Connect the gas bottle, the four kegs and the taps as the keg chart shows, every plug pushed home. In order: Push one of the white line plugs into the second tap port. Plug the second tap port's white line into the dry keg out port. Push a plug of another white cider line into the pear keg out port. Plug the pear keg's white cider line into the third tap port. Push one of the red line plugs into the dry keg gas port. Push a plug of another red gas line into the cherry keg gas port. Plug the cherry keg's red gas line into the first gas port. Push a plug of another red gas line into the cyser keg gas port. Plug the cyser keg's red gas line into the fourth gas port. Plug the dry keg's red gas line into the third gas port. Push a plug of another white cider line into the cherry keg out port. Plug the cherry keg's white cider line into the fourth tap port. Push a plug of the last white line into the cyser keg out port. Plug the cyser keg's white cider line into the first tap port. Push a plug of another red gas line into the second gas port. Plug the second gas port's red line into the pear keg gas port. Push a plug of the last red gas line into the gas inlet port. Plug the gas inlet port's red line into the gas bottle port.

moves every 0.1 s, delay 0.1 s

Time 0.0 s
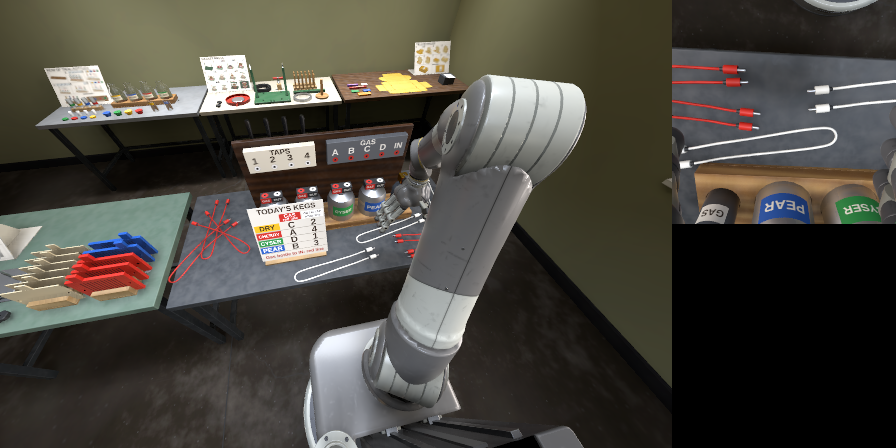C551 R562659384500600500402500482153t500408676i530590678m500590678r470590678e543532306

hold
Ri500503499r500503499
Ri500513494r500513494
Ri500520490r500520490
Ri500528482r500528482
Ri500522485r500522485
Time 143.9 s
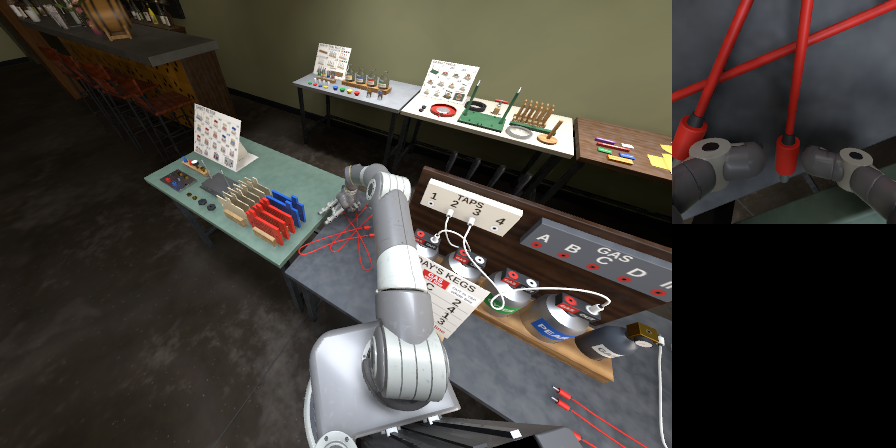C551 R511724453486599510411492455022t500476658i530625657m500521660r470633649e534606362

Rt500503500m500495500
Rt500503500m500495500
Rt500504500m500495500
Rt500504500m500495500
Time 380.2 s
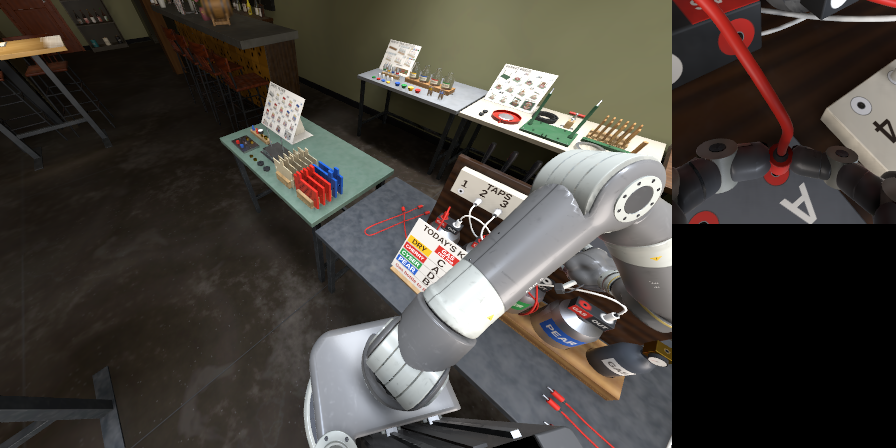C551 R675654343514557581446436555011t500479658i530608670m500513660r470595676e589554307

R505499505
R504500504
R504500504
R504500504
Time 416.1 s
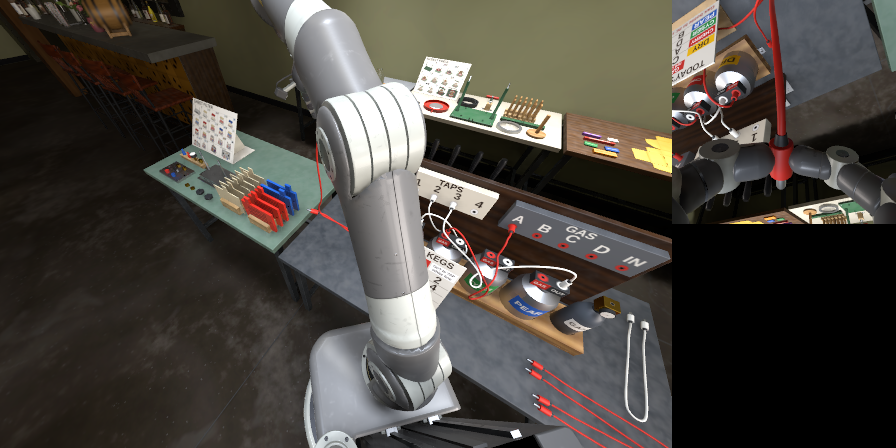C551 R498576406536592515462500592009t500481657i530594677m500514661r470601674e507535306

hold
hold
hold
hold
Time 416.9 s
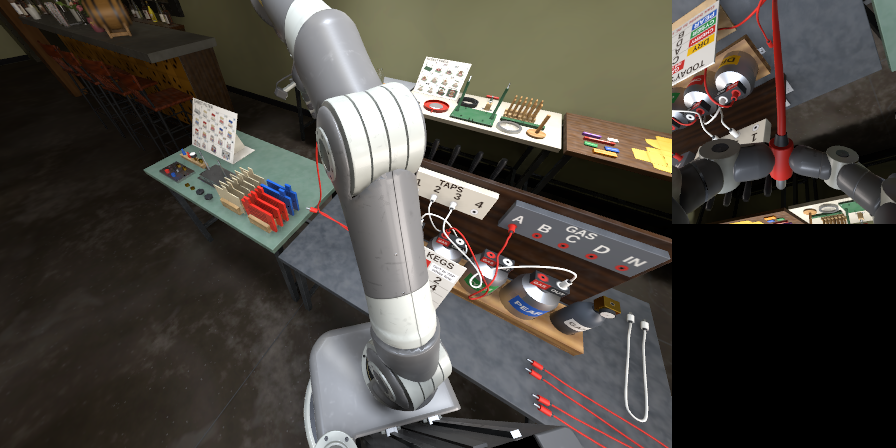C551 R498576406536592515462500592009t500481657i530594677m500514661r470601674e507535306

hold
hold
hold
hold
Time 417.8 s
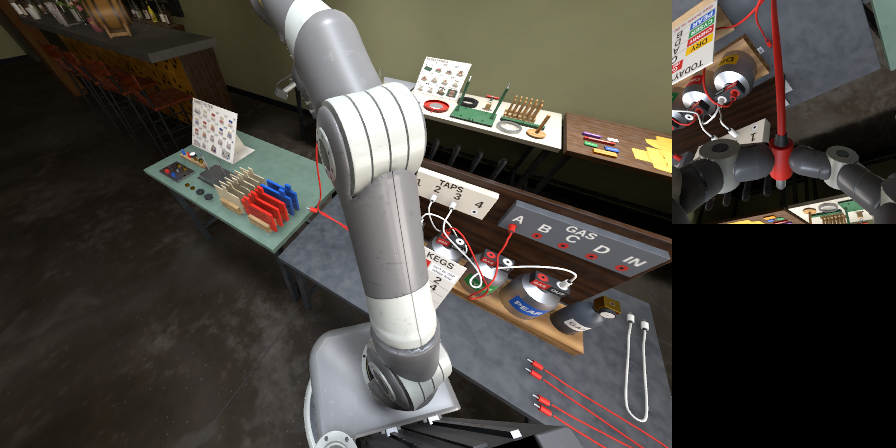C551 R498577407536592516462499592009t500481657i530594677m500514661r470601674e507535306

R495519534507500502500
R495520534508500502500
R496519533508500502500
R496519533508499502500
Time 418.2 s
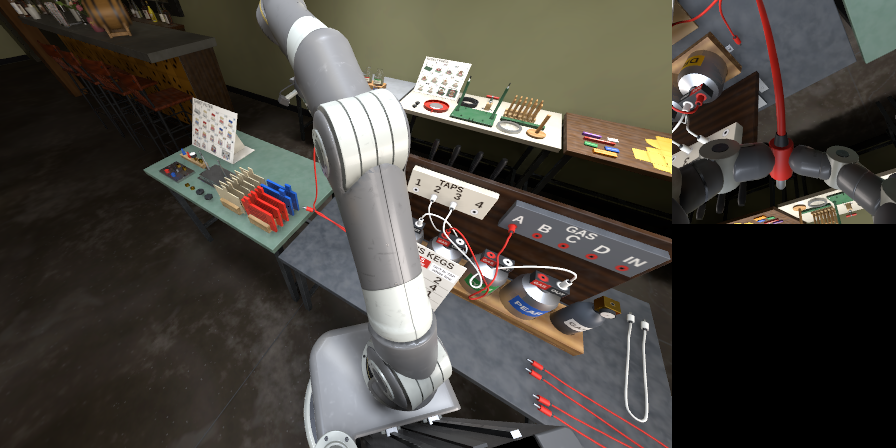C551 R496586423534590526463488592009t500481657i530594677m500514661r470601674e505540314

R498523530507499501500
R500527525506500501500
R501529523505500501500
R502529523504499501500
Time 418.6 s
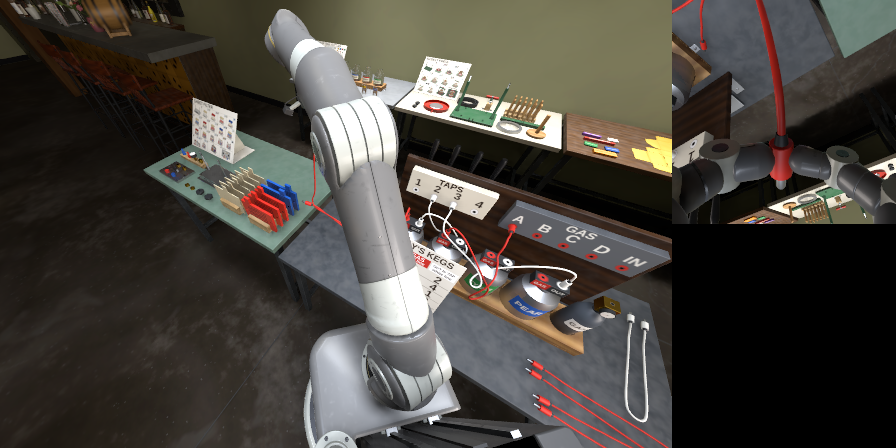C551 R495596434533589532463481591009t500481657i530594677m500514661r470601674e504543318

R502530523504499501500
R502530522505500501500
R502529522505500501500
R502529523504499501500
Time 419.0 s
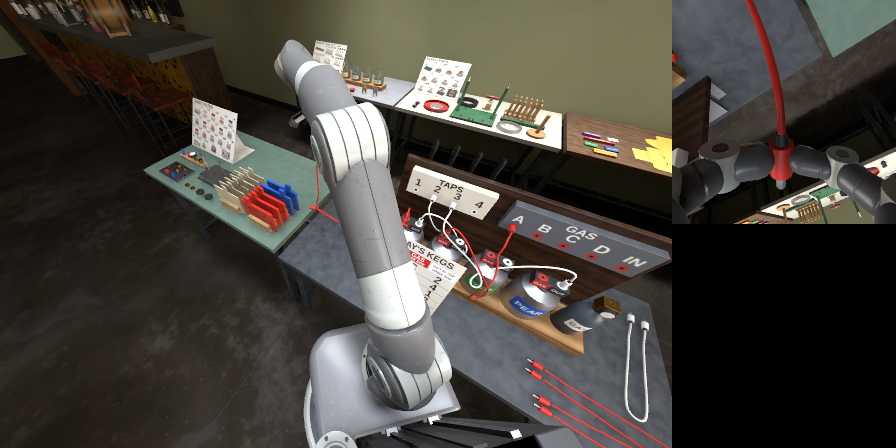C551 R496609444532587537463475590009t500481657i530594677m500514661r470601674e504547323

R502530523504499501500
R502531522504500501500
R504534518502500500500t500515491m500478487
R505539515500499500500
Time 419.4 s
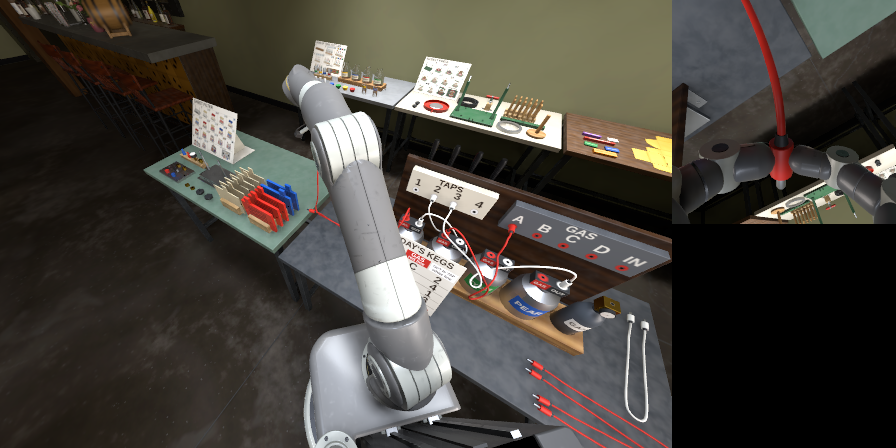C551 R498625455532585541463471588009t500481657i530594677m500514661r470601674e502555332

R506542514499499500500
R507542513498500500500
R507542512498500500500
R506542512498500499500
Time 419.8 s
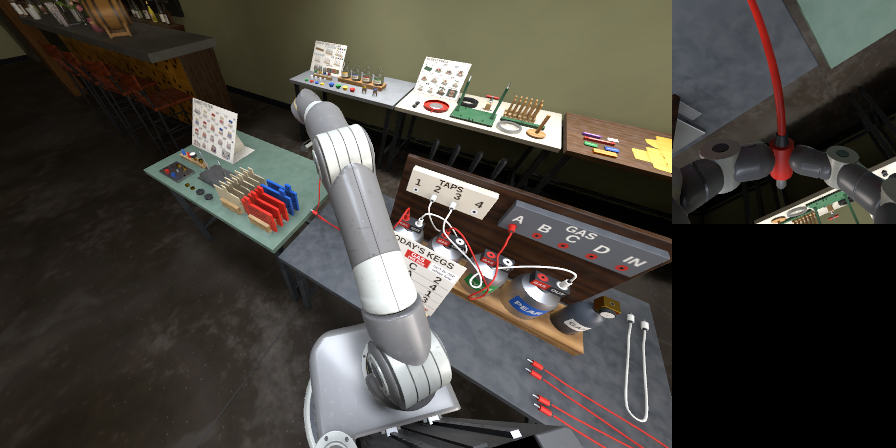C551 R500641460532586539463474589009t500481658i530594677m500514661r470601674e502562338

R507542513t500513492m500480488
R507542512498499500500t500512493m500482490
R507541507497499500500t500510493i500499500m500484491r500499500
R506541502497500499500t500512493m500482490
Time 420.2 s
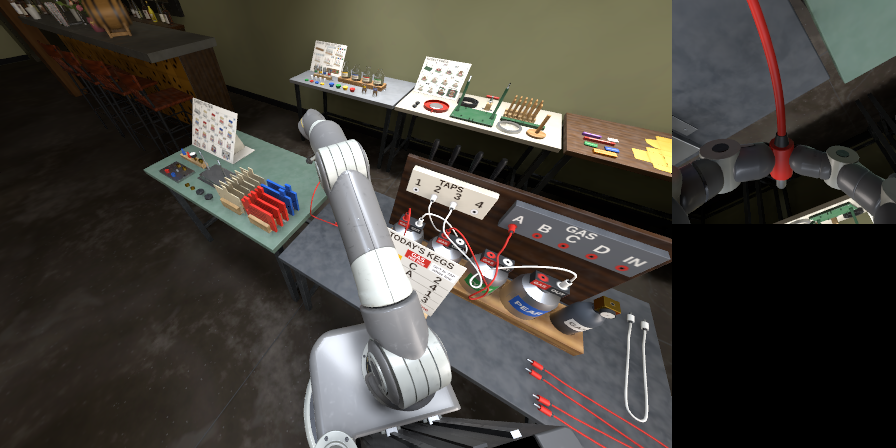C551 R503660465533587536462478590009t500481658i530594677m500514661r470601674e502574346

R506541499496500499500t500511493m500483490r500499500
R506540500496500500500t500508495i500499501m500489494r500496502
R507540500496500500500t500507496m500490495
R506540499496500499500i500501500
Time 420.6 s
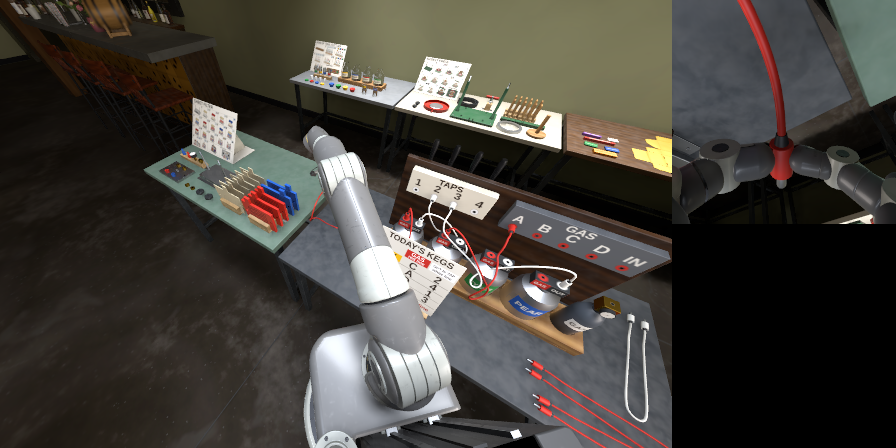C551 R506680465534589529462485591010t500481657i530593677m500514661r470597676e502588353

R506540499496500499500
R506538500496500500500
R504523500
R501507500
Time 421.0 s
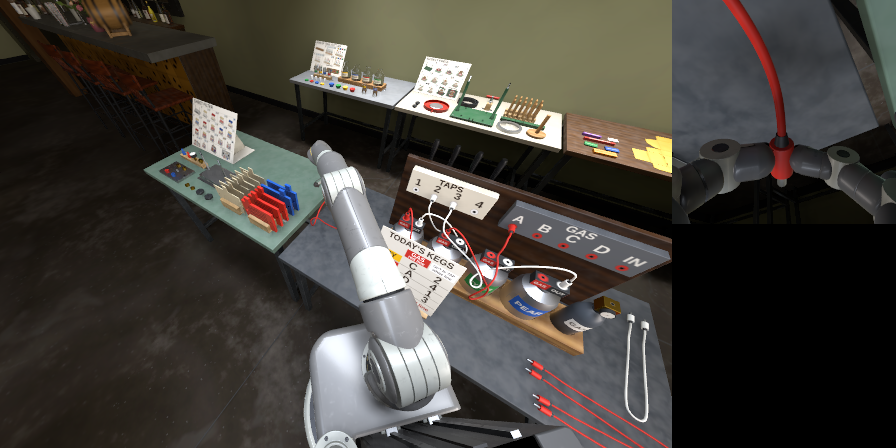C551 R508695464535591524462490592010t500481657i530594677m500514661r470596676e503598356

Rt500508495i500501499m500488494r500500499
Rt500507496m500489495
hold
Rr500499500
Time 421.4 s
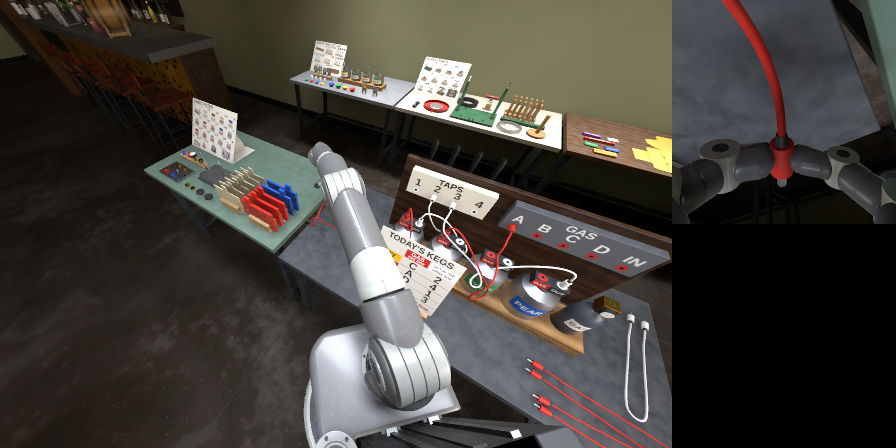C551 R508695464535591524462490592010t500481657i530594676m500514661r470595676e503599356

hold
R507502502
R519506505500501499500
R529508507500502499500
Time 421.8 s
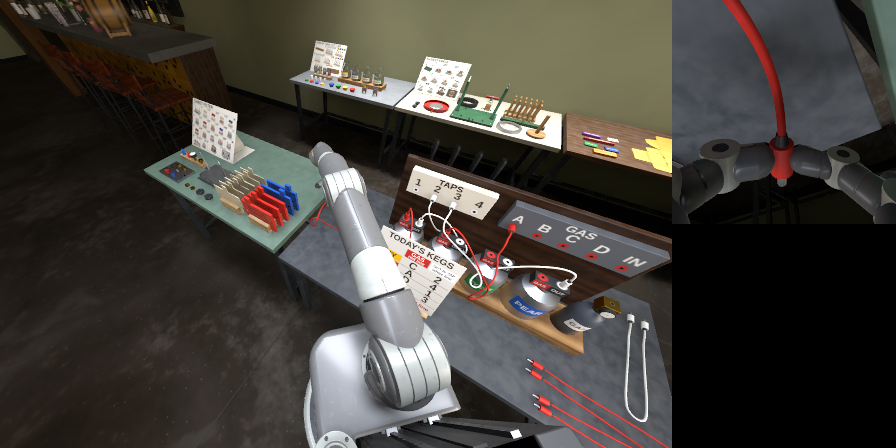C551 R511696465535590524462490592010t500481657i530594676m500514661r470594676e504599357

R531509507500502500500
R530509507500502501500
R530508508500503500500
R530509508
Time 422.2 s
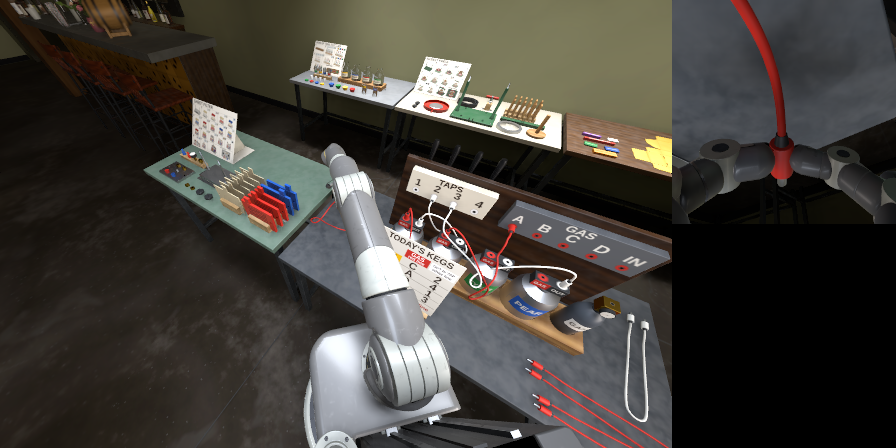C551 R524700468536591523466490593010t500481657i530594676m500514661r470594676e510604359

R530509507500502500500
R531509507501503500500
R530508508501502500500
R523507506500501500500
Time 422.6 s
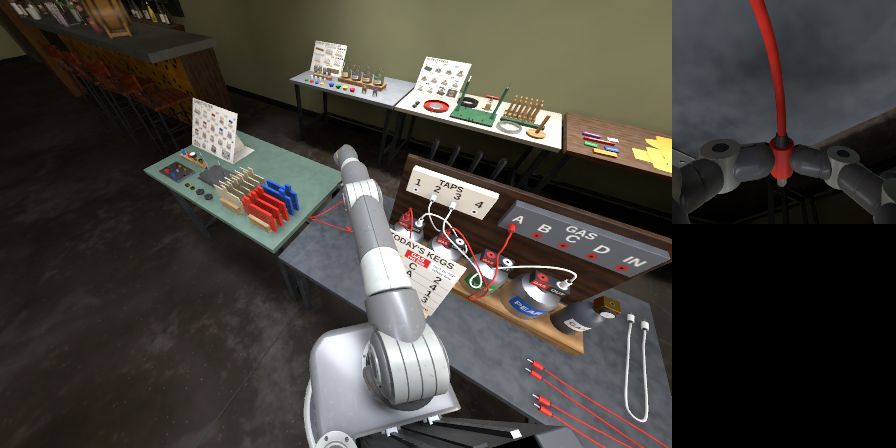C551 R539704472537590522469490595010t500481657i530594676m500514661r470594676e519614362

R511503503
hold
hold
hold
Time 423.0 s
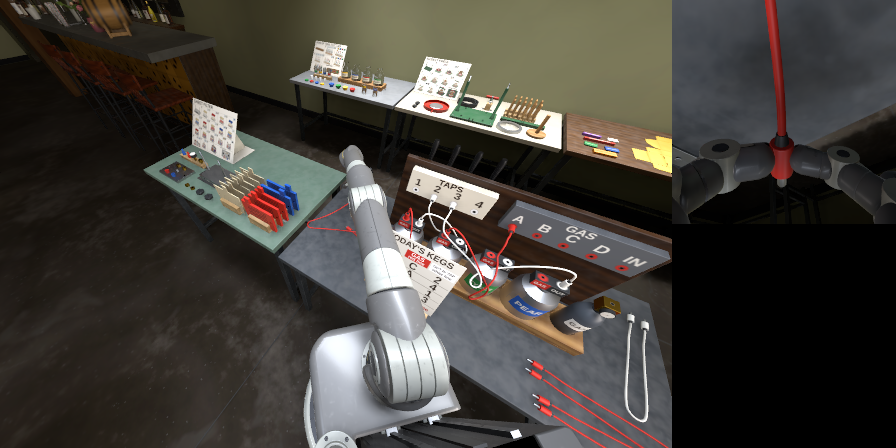C551 R542705472537590521470490595010t500481657i530594676m500514661r470594676e521617362

hold
R499492499
R496487496499500501500
R488495489496498506500m500488493
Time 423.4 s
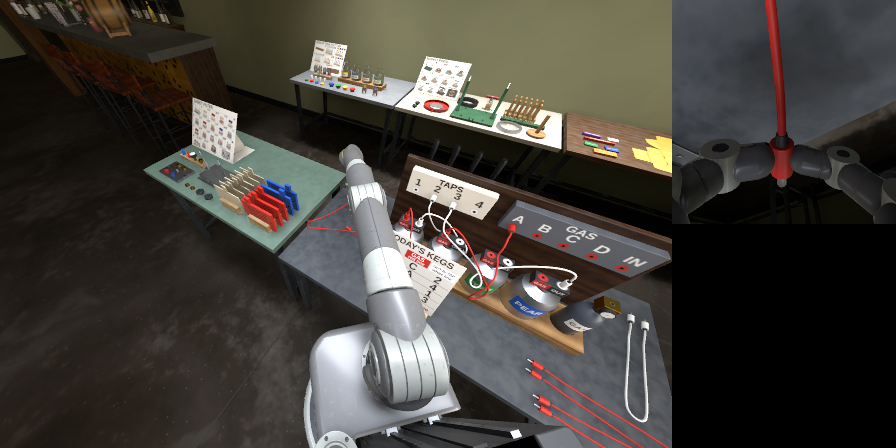C551 R542703472537590521470490595010t500481657i530594676m500514661r470594676e521615362

R479508480492496511500m500489494
R473510475489495513500m500488494
R471508474489494513500t500509494m500486492
R473509478492495510500t500510494m500484491
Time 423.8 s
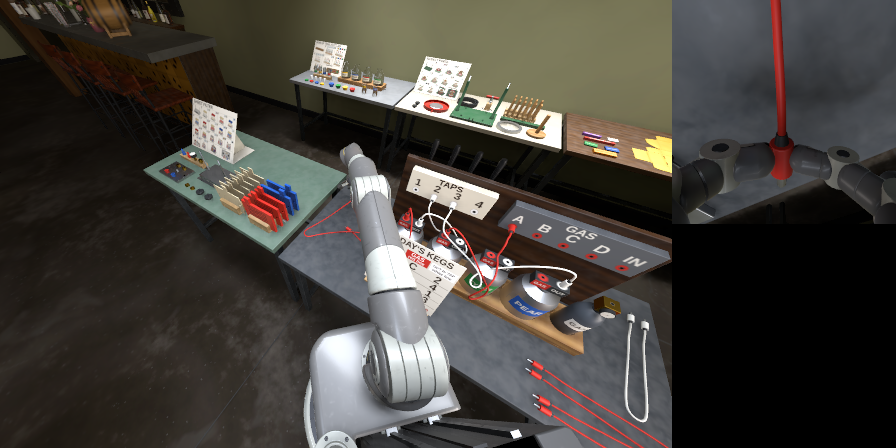C551 R530706462519598510463497593010t500481657i530594676m500514661r470594676e523606361

R477512483495496506500t500512493m500481489e503496501
R485514491t500511493m500483490
R495514496t500508496i500498501m500488494r500498501
R499510499t500507496m500490495
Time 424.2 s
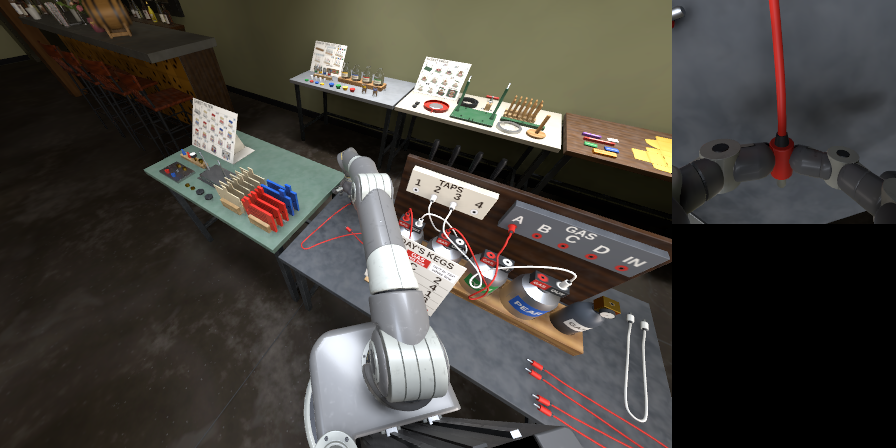C551 R523711457513599507460499592010t500481657i530594676m500514661r470594676e523605361

R500503500i500499500r500499501
Rr500501500
hold
R500501500
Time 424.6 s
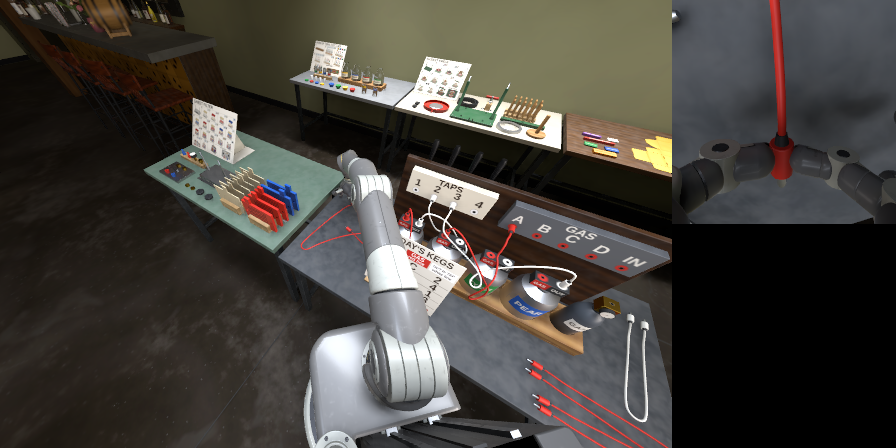C551 R523713457513599507460499592010t500481657i530593676m500514661r470594677e523607362

R500509500499500501500
R501517499
R501519499
R500514500
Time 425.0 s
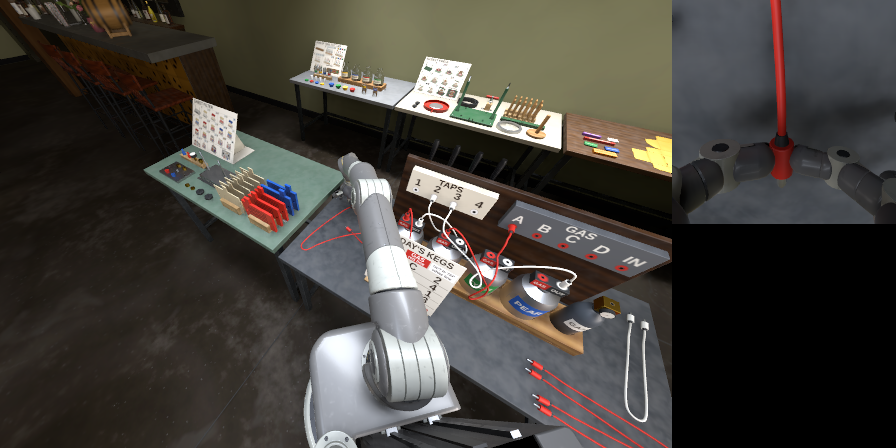C551 R523719457512599505460500592010t500481657i530593676m500514661r470594677e523612362

R500509500
R500505500t500505497i500501500m500492496
Rt500502499m500497499
Rt500499500i500499500m500501500
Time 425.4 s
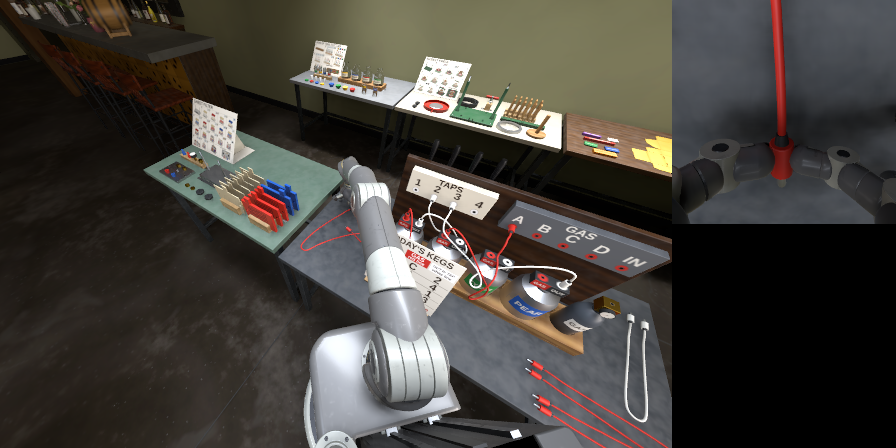C551 R523721457512599506460500592010t500481657i530594676m500514661r470594677e523614362

Rt500498500i500499500m500502500
Rt500496500m500503500
Rt500493500i500508497m500508499r500507497
Ri500519490m500509499r500517491
